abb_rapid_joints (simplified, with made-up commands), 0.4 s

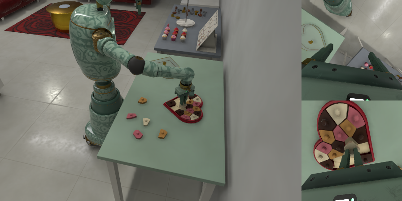R joints 95 61 -108 69 -109 86 52, 509 -498 932, 0 -1 -100, -94 -33 1, 13. L joints 169 60 -137 123 163 -113 86, 334 300 1220, 0 0 -100, 0 100 0, 110. Torso joints 359. Base. Camera 149 -1448 1842, 12 73 -67, 99 -16 1
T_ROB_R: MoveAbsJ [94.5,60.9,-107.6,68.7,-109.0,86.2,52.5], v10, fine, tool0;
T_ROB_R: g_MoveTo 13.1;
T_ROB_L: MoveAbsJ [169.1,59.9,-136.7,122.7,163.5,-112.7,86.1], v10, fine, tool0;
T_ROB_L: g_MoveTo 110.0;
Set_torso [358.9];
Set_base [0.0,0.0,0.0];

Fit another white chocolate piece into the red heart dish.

T_ROB_R: MoveAbsJ [91.5,59.8,-107.0,66.7,-107.9,83.5,52.5], v50, fine, tool0;
T_ROB_R: g_MoveTo 0.0;
